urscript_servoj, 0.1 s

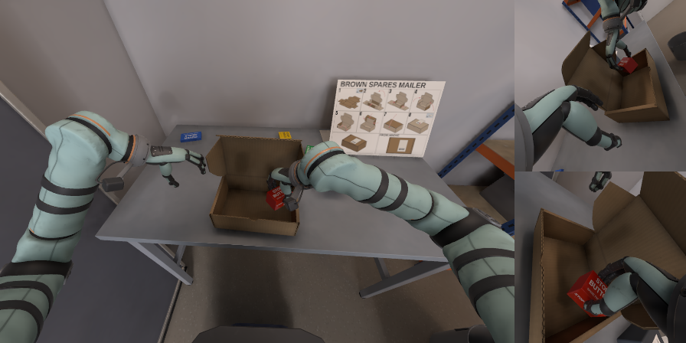R joints 66 44 -45 122 83 -102 74, 474 -46 100, 0 -1 -100, 81 59 0, 36, tips 12 14 105, 18 62 105, 3 63 105. L joints 42 46 1 121 112 -110 28, 477 191 162, 9 -14 -99, -54 83 -17, 60, tips 13 -3 105, 18 -76 105, 3 -76 105. Torso joints 190. Base. Head 2 35. Camera 183 4 490, 69 2 -72, 3 -100 0
servoj([1.1496, 0.7597, -0.7805, 2.1279, 1.4403, -1.7777, 1.2878]) # right
rq_move(141) # right
set_thumb([0.012, 0.014, 0.105]) # right
set_index([0.018, 0.062, 0.105]) # right
set_middle([0.003, 0.063, 0.105]) # right
servoj([0.7406, 0.7984, 0.0158, 2.1041, 1.9619, -1.9215, 0.4830]) # left
rq_move(64) # left
set_thumb([0.013, -0.003, 0.105]) # left
set_index([0.018, -0.076, 0.105]) # left
set_middle([0.003, -0.076, 0.105]) # left
set_torso([0.190])
set_base([0.000, 0.000, 0.0000])
set_head([0.0301, 0.6066])

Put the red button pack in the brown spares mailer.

servoj([1.0648, 0.7382, -0.8019, 2.1117, 1.3233, -1.7095, 1.2267]) # right
rq_move(188) # right
set_thumb([0.015, 0.037, 0.100]) # right
set_index([0.018, 0.047, 0.102]) # right
set_middle([0.003, 0.055, 0.103]) # right
servoj([0.7398, 0.7981, 0.0167, 2.1033, 1.9622, -1.9213, 0.4815]) # left
rq_move(66) # left
set_index([0.018, -0.075, 0.106]) # left
set_middle([0.003, -0.077, 0.105]) # left
set_base([0.000, 0.000, -0.0001])
set_head([0.0289, 0.6064])
